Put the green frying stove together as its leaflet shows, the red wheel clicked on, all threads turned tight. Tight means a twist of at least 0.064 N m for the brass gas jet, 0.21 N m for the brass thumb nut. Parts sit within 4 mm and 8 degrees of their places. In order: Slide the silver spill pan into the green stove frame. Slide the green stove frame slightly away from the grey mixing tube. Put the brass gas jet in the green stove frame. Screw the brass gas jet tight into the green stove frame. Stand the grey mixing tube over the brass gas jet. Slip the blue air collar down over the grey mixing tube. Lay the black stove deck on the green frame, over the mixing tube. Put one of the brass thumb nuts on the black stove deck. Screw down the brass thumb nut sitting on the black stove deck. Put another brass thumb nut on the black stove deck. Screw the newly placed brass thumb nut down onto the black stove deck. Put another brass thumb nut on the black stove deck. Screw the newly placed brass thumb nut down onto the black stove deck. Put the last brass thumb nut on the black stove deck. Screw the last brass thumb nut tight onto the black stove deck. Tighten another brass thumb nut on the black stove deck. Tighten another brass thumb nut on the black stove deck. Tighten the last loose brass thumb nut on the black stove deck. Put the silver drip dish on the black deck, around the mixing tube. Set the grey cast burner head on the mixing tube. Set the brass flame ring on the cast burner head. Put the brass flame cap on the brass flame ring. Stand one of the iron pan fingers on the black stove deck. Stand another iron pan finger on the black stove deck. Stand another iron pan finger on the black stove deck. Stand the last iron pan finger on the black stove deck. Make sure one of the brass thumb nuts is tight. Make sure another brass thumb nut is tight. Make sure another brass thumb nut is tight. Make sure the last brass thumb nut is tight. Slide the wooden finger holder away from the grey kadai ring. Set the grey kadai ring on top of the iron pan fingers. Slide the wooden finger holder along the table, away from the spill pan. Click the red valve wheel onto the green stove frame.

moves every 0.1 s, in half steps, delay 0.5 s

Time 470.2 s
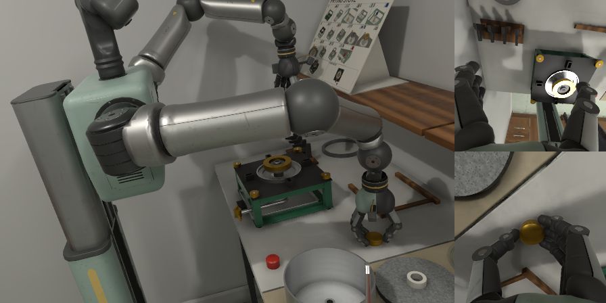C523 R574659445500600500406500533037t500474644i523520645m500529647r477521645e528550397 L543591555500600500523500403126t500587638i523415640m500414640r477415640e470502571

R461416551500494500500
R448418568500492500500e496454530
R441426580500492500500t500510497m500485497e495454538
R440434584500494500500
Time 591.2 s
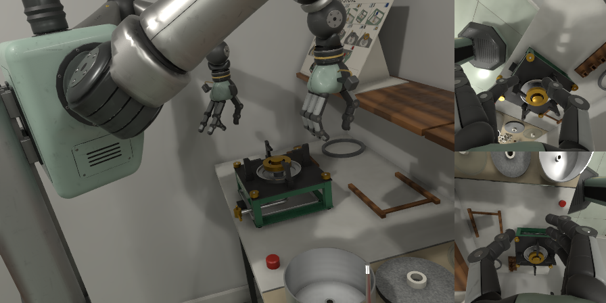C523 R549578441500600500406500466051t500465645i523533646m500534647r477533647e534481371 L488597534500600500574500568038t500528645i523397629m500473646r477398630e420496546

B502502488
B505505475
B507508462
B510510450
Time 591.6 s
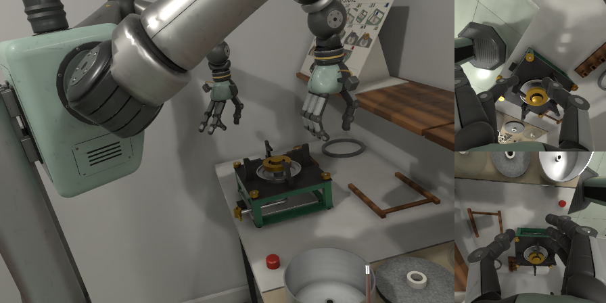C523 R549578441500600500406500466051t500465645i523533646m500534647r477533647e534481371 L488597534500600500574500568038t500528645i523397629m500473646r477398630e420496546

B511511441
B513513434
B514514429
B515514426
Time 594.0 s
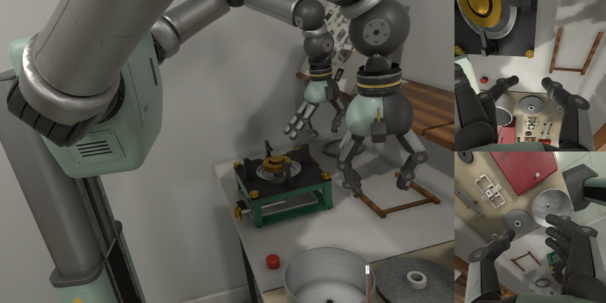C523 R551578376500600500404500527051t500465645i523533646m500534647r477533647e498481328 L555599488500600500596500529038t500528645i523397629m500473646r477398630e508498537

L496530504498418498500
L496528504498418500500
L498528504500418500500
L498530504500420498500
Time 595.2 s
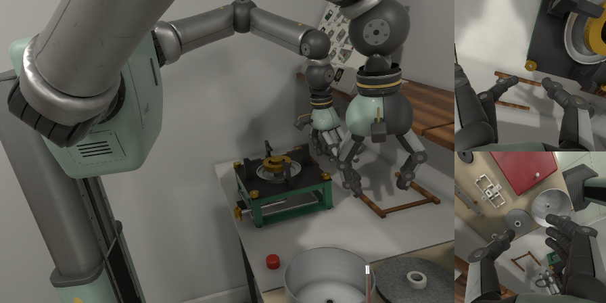C523 R551578376500600500404500527051t500465645i523533646m500534647r477533647e497481328 L555619491500600500446500584038t500528645i523397629m500473646r477398630e510517541

L498504500500494500500
hold
hold
L496512498500496500500
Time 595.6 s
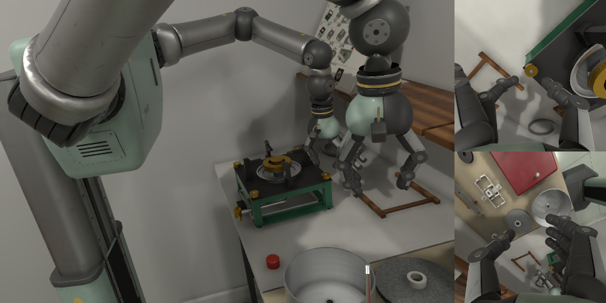C523 R551578376500600500404500527051t500465645i523533646m500534647r477533647e498481328 L555626491500600500414500551038t500528645i523397629m500473646r477398630e510523541

L494528496500490500500
L494532496500488500500
L494526498500488500500
L496512498
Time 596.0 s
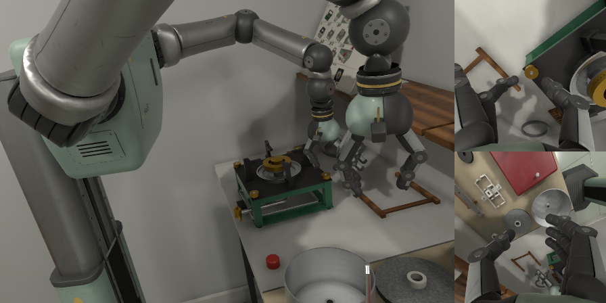C523 R551577376500600500404500527051t500465645i523533646m500534647r477533647e498481328 L555627491500600500413500549038t500528645i523397629m500473646r477398630e511524541

L496502498
L498498500500500498500
L498498500
hold
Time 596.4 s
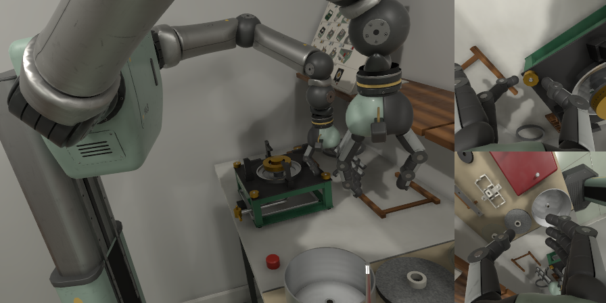C523 R551578376500600500404500527051t500465645i523533646m500534647r477533647e498481328 L554633491500600500409499541038t500528645i523397629m500473646r477398630e511528540

Lt500499500m500501500
Lt500496500m500505500
Lt500492500m500508500
Lt500489500m500511500
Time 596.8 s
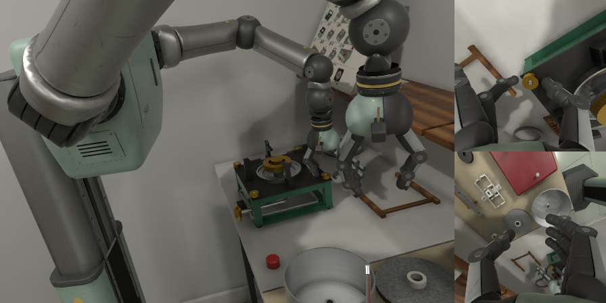C523 R551577376500600500404500527051t500465645i523533646m500534647r477533647e498481328 L554633491500600500409500541038t500528645i523397629m500473646r477398630e511528540

Lt500489500m500511500
Lt500499500m500503499r500499499
Lt500491496i500502502m500515493r500501501
Lt500483491i500505505m500528485r500504504
L498500500t500478489i500508507m500533482r500507506
Li500507506m500532483r500508506
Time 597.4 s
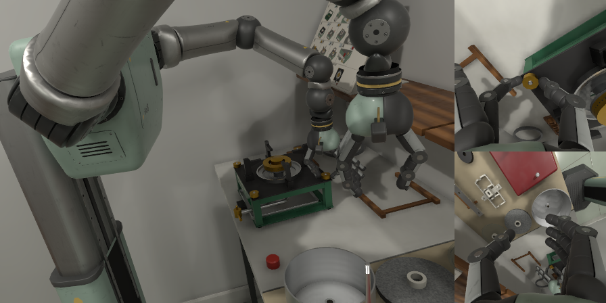C523 R551577376500600500404500527051t500465645i523533646m500534647r477533647e498481328 L554633491500600500409500541023t500521645i523397629m500481647r477398630e511528540

L498498500500502500500t500477490i500506505m500533483r500507505
L498498500500510500500i500506505r500506504
L498498498500516500500i500505504r500507504
L498498500500512500500i500504503r500507504
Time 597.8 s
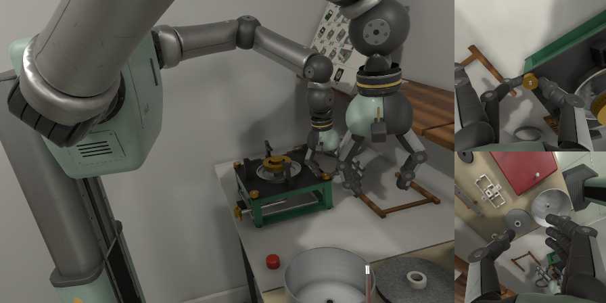C523 R551578376500600500404500527051t500465645i523533646m500534647r477533647e498481328 L554634491500600500409500541020t500520644i523402633m500482645r477402633e511528540

Lr500507504
Lr500507504
hold
L498498500500504500500r500505502e504492494
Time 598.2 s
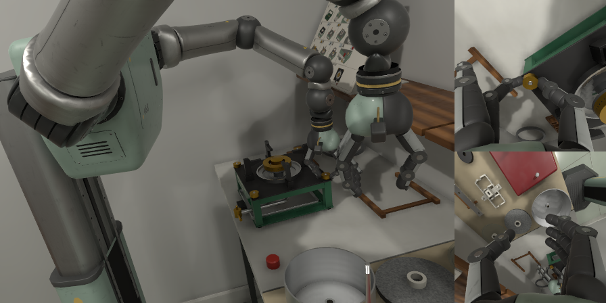C523 R551577376500600500404500527051t500465645i523533646m500534647r477533647e498481328 L554634491500600500412500547020t500520644i523409639m500482645r477410639e511528540

L498496498500516500500
L498496498500526500500
L498498500500520500500r500502501
L498498500
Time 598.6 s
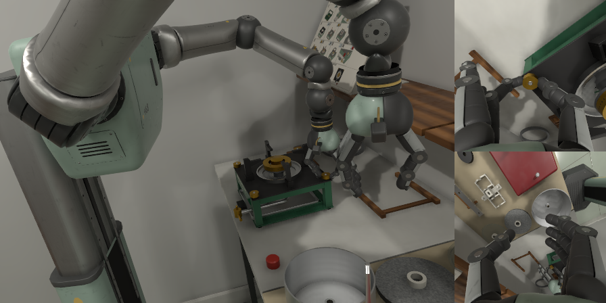C523 R551577376500600500404500527051t500465645i523533646m500534647r477533647e498481328 L554634491500600500412500548020t500520644i523411640m500482645r477418643e511528540

hold
hold
L498498500500510500500
L498496500500516500500
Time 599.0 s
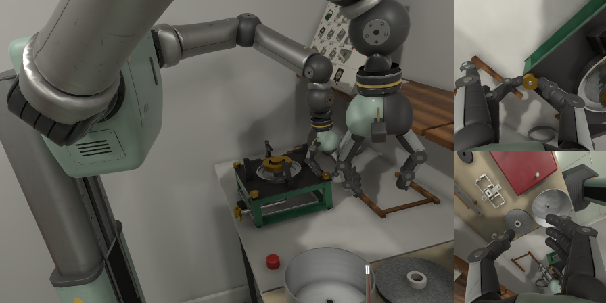C523 R551578376500600500404500527051t500465645i523533646m500534647r477533647e498481328 L554634491500600500419500559020t500520644i523411640m500482645r477421644e511527540

L498496498500512500500
hold
hold
L498498498500512500500
L496498500500522500500
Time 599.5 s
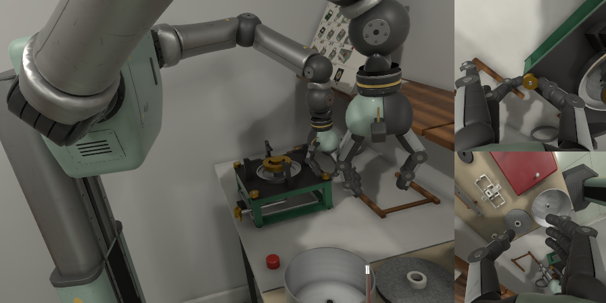C523 R551577376500600500404500527051t500465645i523533646m500534647r477533647e498481328 L554634491500600500422500562020t500520644i523411640m500482645r477422645e511526540

L496496500500516500500
hold
hold
hold
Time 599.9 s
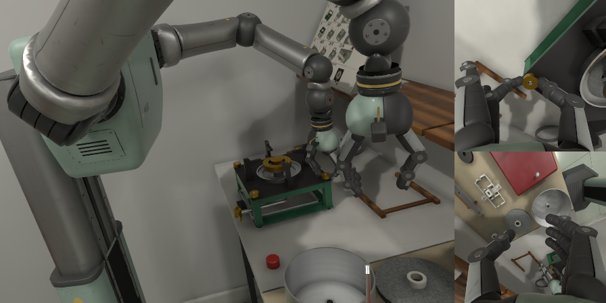C523 R551577376500600500404500527051t500465645i523533646m500534647r477533647e498481328 L554634491500600500424500565020t500520644i523411640m500482645r477422645e512526540

hold
hold
hold
L496496498500514500500
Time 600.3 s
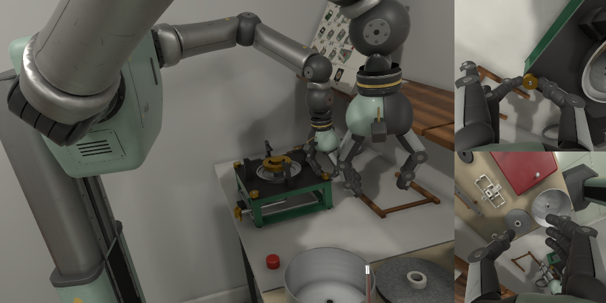C523 R551578376500600500404500527051t500465645i523533646m500534647r477533647e498481328 L554633491500600500430500571021t500520644i523411640m500482646r477422645e511526540

L496496498500522500500
L498496500500516500500
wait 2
Lt500483494m500525489
L502496504t500494498m500509497
Lt500501500m500500501
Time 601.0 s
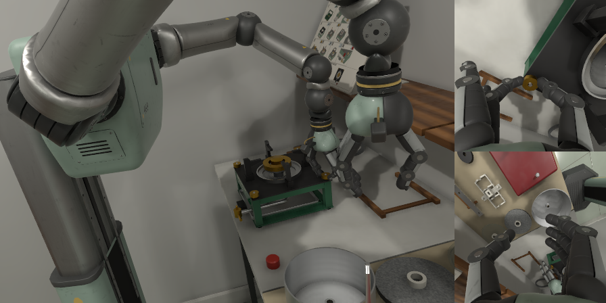C523 R551577376500600500404500527051t500465645i523533646m500534647r477533647e498481328 L554633490500600500437500578019t500520644i523411640m500483645r477422645e511526540

L502494504m500499500
L502472502
L500454502t500500499m500500499
L498466500t500503500i500498499m500497500r500497499
Lt500507500i500494495m500493500r500487493
Lt500507501i500491493m500493501r500486492
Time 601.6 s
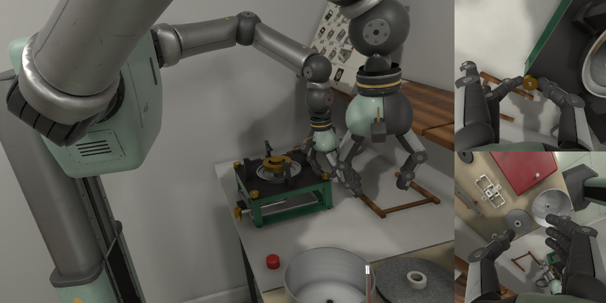C523 R551577376500600500404500527051t500465645i523533646m500534647r477533647e498481328 L554633490500600499438500578022t500521644i523411640m500482646r477422645e511526540

L498498500i500493495m500494501r500486492
Li500493495r500487491
Lm500498500r500489492
L497492508502512500500i500496497r500494495e502486498
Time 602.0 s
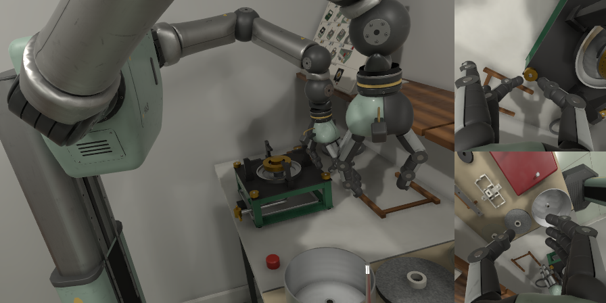C523 R551578376500600500404500527051t500465645i523533646m500534647r477533647e498481328 L554627491500600500438500578025t500522644i523410640m500480646r477421645e511522541

L497480522502534500500i500496497
L498468536500556500500i500496496r500497497
L497462548500570500500t500501500i500496496
L496460552500578500500r500498498
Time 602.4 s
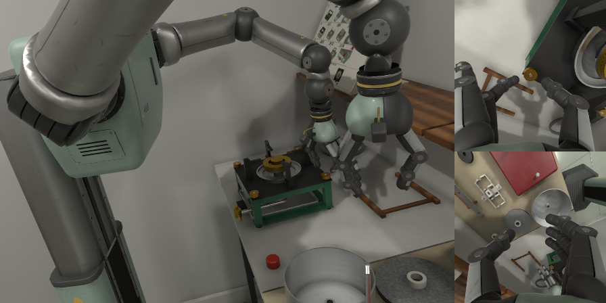C523 R551578376500600500404500527051t500465645i523533646m500534647r477533647e498481328 L554627491500600500438500578037t500528645i523405636m500473647r477405636e511522541

L494460555500580502500i500498498e476466524
L492464557500580502500e474468524
L492466557500578500500i500495496e472472524
L488470557500578500500
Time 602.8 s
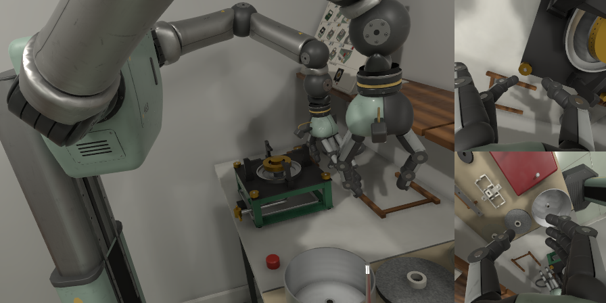C523 R551578376500600500404500527051t500465645i523533646m500534647r477533647e498481328 L554622496500600500465500594038t500528645i523402633m500473647r477399631e507517545

L486474559500580502500
L486482563500580502500
L484490563498580502500
L484500563498580502500
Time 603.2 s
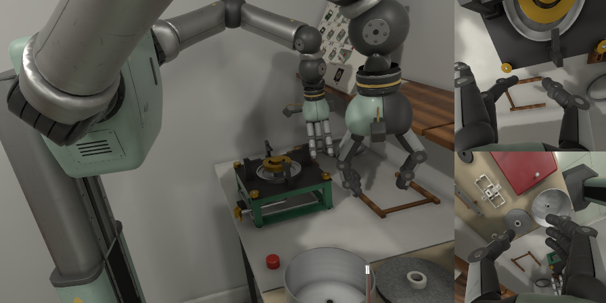C523 R551577376500600500404500527051t500465645i523533646m500534647r477533647e498481328 L553615507499600500517500599039t500529645i523403634m500473647r477398629e502511550

L484506563500580502500e477508520
L482514563500582504500e481512517
L480520559498580504500e483524517
L480532553498580500500
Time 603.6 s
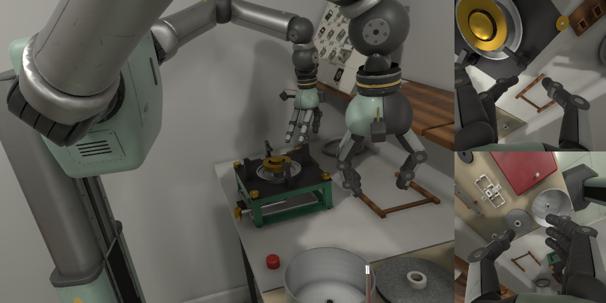C523 R551577376500600500404500527051t500465645i523533646m500534647r477533647e498481328 L550609522498600499575502566039t500529645i523399630m500473647r477397629e492507558

L479546544498578496500e481532517
L482552531500566494500e481538517
L485552517502550494500e487538513
L490538505502530494500e491526509
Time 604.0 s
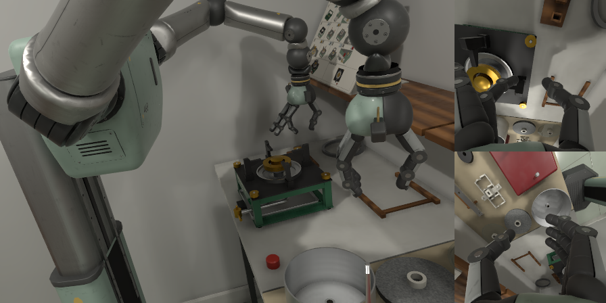C523 R551577376500600500404500527051t500465645i523533646m500534647r477533647e498481328 L547612536496600499599504511039t500529645i523399630m500473647r477397629e486510563

L496516498
L498500498500502498500
hold
hold
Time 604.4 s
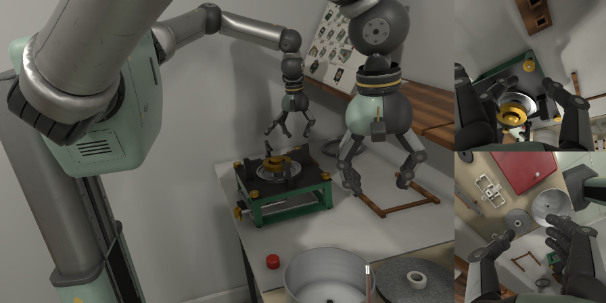C523 R551577377500600500404500527051t500465645i523533646m500534647r477533647e498481328 L543622546498600500591502459039t500529645i523399630m500473647r477397629e481518567

L500512498500496500500
L502528498500492500500e514526493
L502532500500492500500
L500526500500494500500
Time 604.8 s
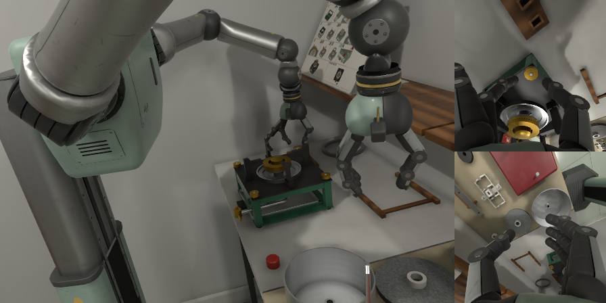C523 R551577376500600500404500527051t500465645i523533646m500534647r477533647e498481328 L542626546500600500587500451039t500529645i523399630m500473647r477397629e480519568

L500512498
hold
hold
hold
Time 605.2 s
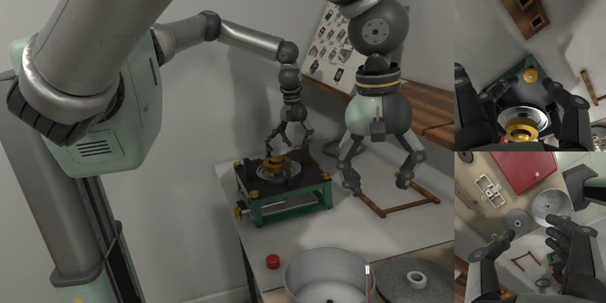C523 R551577376500600500404500527051t500465645i523533646m500534647r477533647e498481328 L543629546500600500588500453039t500529645i523399630m500473647r477397629e481522567

hold
hold
L498498498
L498498496
